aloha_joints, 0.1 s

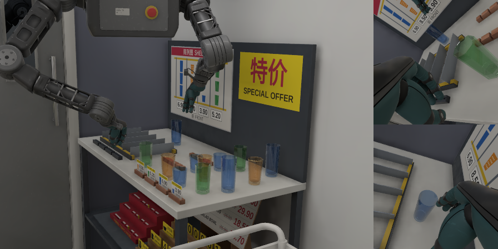R joints -58 2 17 138 32 -54 -11, 194 -283 189, -13 20 -97, 99 -2 -14, 96, tips 15 -12 123, 21 106 124, 4 106 125, -13 107 122. L joints -25 40 -90 105 -85 -67 80, -11 68 101, 37 9 -93, -73 65 -23, 15, tips 15 -32 124, 24 -62 125, 7 -62 125, -10 -41 66. Torso joints 644. Base. Camera -1637 226 519, 94 -26 -20, -26 -96 1
[-0.439, 0.701, -1.570, 1.826, -1.490, -1.171, 1.392, 0.16, 0.015, -0.032, 0.124, 0.024, -0.062, 0.125, 0.007, -0.062, 0.125, -0.010, -0.041, 0.066, -1.018, 0.040, 0.296, 2.406, 0.566, -0.949, -0.184, 1.00, 0.015, -0.012, 0.123, 0.021, 0.106, 0.124, 0.004, 0.106, 0.125, -0.013, 0.107, 0.122, 0.644, 0.000, 0.000, 0.000]

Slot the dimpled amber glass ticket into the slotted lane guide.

[-0.416, 0.674, -1.644, 1.782, -1.512, -1.118, 1.289, 0.16, 0.015, -0.032, 0.124, 0.024, -0.061, 0.125, 0.007, -0.062, 0.125, -0.010, -0.041, 0.066, -1.018, 0.039, 0.295, 2.403, 0.566, -0.946, -0.185, 1.00, 0.015, -0.012, 0.123, 0.021, 0.106, 0.124, 0.004, 0.106, 0.125, -0.013, 0.107, 0.122, 0.645, 0.000, 0.000, 0.000]
